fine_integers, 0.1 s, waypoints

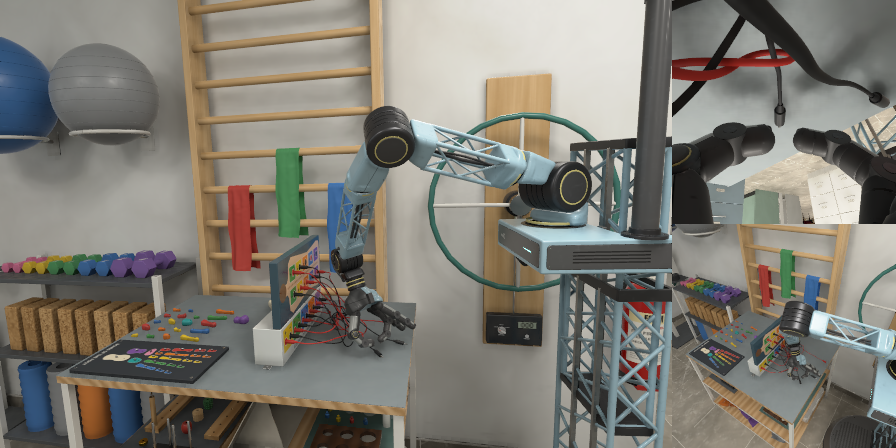R 555 -19 837, -32 29 -90, -81 -58 11, 15, tips 0 -20 158, 30 125 157, 0 18 160, -30 124 157. Camera 542 1211 1394, 10 -98 -15, -99 -10 -4
55477,-1921,83708,-26232,13855,6530,1515,0,-2023,15803,3034,12461,15656,0,1822,15994,-3034,12447,15717

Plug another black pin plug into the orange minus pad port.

55438,-1737,80551,-26288,13702,6638,1548,0,-2083,15807,3034,12459,15644,0,1847,16010,-3034,12306,15780
